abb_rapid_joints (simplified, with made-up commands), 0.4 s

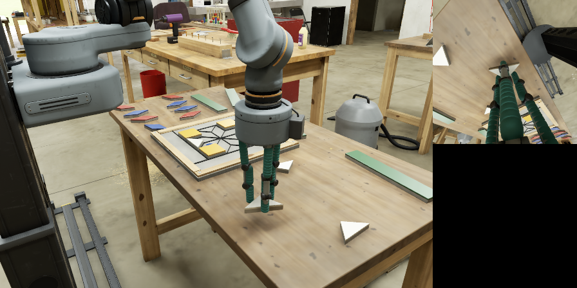R joints -13 86 53 101 -8 30 2, 328 -334 63, 0 0 -100, -99 -13 0, 32. Torso joints 881. Base. Camera -17 -776 451, 44 79 -43, 86 -50 -4
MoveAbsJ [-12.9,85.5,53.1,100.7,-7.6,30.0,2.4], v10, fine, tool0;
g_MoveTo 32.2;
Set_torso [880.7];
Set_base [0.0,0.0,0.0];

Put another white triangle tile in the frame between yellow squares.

MoveAbsJ [-24.3,87.2,48.5,110.3,-6.0,24.7,7.1], v300, fine, tool0;
g_MoveTo 28.3;
